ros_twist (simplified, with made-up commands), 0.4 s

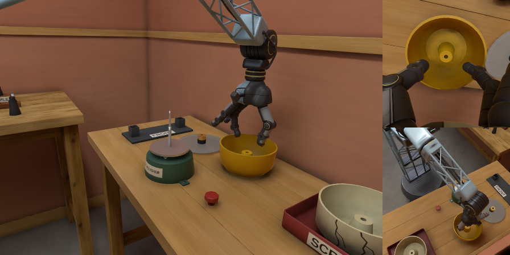R 906 -147 117, -1 -1 -100, 6 100 -1, 69, tips 0 -47 176, 30 124 158, 0 44 178, -30 125 157. Camera 225 -577 420, 66 67 -34, 72 -69 3

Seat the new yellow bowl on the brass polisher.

twist: {linear: {x: 0.006, y: 0.003, z: -0.114}, angular: {x: 0.00, y: 0.00, z: 0.00}}
gripper: {position: 0.043}
thumb: {thumb_x: 0.000, thumb_y: 0.032, thumb_z: 0.000}
index: {index_x: 0.000, index_y: 0.000, index_z: 0.000}
middle: {middle_x: 0.000, middle_y: -0.035, middle_z: 0.000}
ring: {ring_x: 0.000, ring_y: 0.000, ring_z: 0.000}
